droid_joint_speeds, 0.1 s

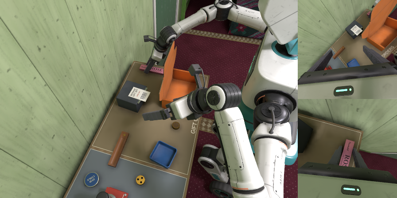R joints 91 14 -98 72 -105 65 46, 633 -20 18, 40 12 -91, 29 -96 0, 45. L joints 71 98 -26 138 -79 84 15, 371 334 259, 64 -9 -76, -41 -88 -25, 128. Torso joints 261. Base. Camera 210 677 842, 31 -50 -81, -88 -47 -4

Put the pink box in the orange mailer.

[0.00, 0.00, 0.00, 0.00, 0.00, 0.00, 0.00, 0.76, 0.00, 0.00, 0.00, 0.00, 0.00, 0.00, 0.00, 0.00, 0.000, 0.000, 0.000, 0.00]
